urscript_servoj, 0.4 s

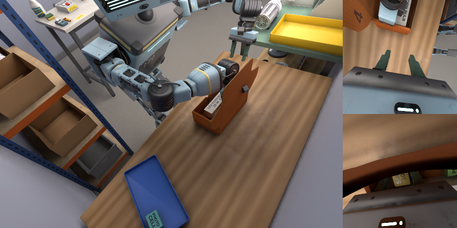R joints 118 8 -95 78 75 -81 77, 586 7 17, 21 -1 -98, -8 -100 0, 48. L joints 129 46 -85 102 108 -81 -37, 518 159 167, -1 -36 -93, -100 6 -1, 50. Torso joints 315. Base. Camera 828 -565 776, -50 38 -78, 77 60 -20
servoj([2.0618, 0.1337, -1.6552, 1.3539, 1.3030, -1.4055, 1.3365]) # right
rq_move(143) # right
servoj([2.2478, 0.8046, -1.4833, 1.7867, 1.8848, -1.4110, -0.6452]) # left
rq_move(139) # left
set_torso([0.315])
set_base([0.000, 0.000, 0.0000])

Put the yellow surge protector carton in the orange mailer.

servoj([2.1822, 0.1718, -1.5777, 1.4422, 1.3994, -1.5245, 1.3555]) # right
servoj([2.2478, 0.8037, -1.4832, 1.7859, 1.8847, -1.4114, -0.6451]) # left
set_base([0.000, 0.000, 0.0002])
